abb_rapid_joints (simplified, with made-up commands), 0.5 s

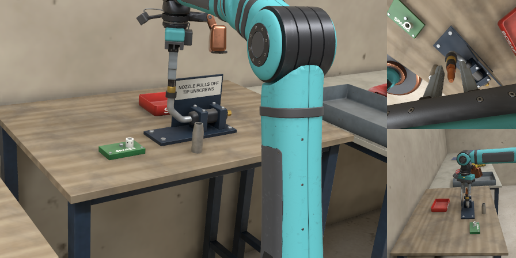R joints 16 9 83 0 88 109, 724 -186 1021, 0 0 -100, 82 -57 0, 30. Camera -413 630 1392, 73 -58 -35, -60 -80 7
MoveAbsJ [15.7,8.8,83.1,0.1,87.9,109.1], v10, fine, tool0;
g_MoveTo 29.8;

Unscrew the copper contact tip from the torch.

MoveAbsJ [15.8,8.9,83.1,0.2,88.0,106.0], v10, fine, tool0;
g_MoveTo 0.0;
